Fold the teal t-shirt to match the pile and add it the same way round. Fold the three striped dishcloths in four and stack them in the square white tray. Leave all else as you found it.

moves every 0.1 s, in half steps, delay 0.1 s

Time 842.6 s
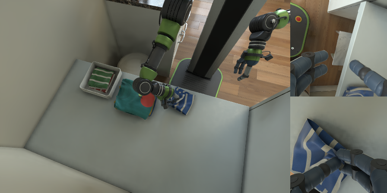C568 R526699319537592489408536488000t500495641i512506644m488507644e527615390 L610675347494596473482472406032t500525646i512476647m488476647e699617402

R508502504t500483504i500514502m500513502
R508502502t500488503i500510502m500509502
R508502502t500490501i500509501m500509501
R508500502t500496500
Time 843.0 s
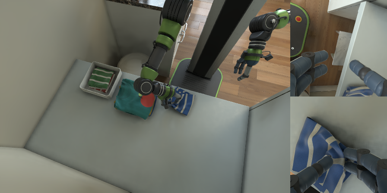C568 R528700319537592489408536488018t500481645i512517646m488517646e528615391 L610675347494596473482472406032t500525646i512476647m488476647e699617402

R506500504t500495500i500505500m500506500
R506500504
Rm500502500
hold
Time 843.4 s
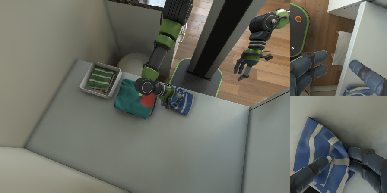C568 R529700319537592489408536488030t500476645i512523646m488523647e528615391 L610675347494596473482472406032t500525646i512476647m488476647e699617402

hold
R498500504500498502500
R494500504500496504500t500501500m500499500
R488500507500492508500m500499500
R486498507501492510500
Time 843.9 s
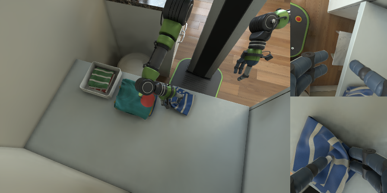C568 R529700320537592490407535487032t500475645i512524646m488524647e528616391 L610675347494596473482472406032t500525646i512476647m488476647e699617402

R484498507503494514500i500499500
R484496509503496514500
R484494509505498514500
R486490509505502514500
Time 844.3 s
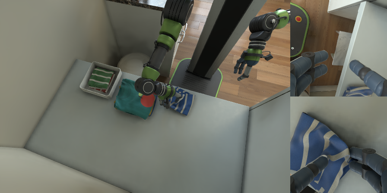C568 R526700320531595492406530484030t500476645i512523646m488523647e529616392 L610675347494596473482472406032t500525646i512476647m488476647e699617402

R490482507505506514500
R492474504505510514500
R496464506505516514500
R498456508505520514500
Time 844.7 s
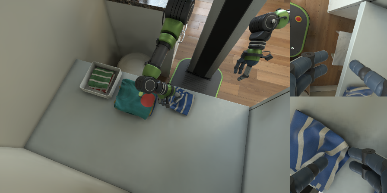C568 R524698321524597494404523487030t500476645i512523646m488523647e531618395 L610675347494596473482472406032t500525646i512476647m488476647e699617402

R500462508503518510500
hold
hold
hold
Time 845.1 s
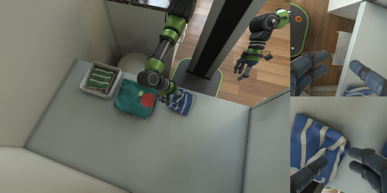C568 R524692322518598493402518496030t500476645i512523646m488523647e534622400 L610675347494596473482472406032t500525646i512476647m488476647e699617402

hold
hold
R506498504500504502500t500497500i500503500m500503500
R510498507502506502500
